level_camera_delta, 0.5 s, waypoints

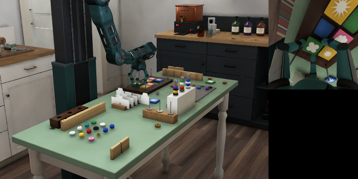R 10 605 2045, -7 100 4, 83 8 -56, 54, tips 0 -34 152, 31 18 152, -31 18 152. Base. Camera 644, -1 30 95, 100 2 0

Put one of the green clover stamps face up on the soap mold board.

R500506500500501500485t500505499i489497497m512497497 B500500500
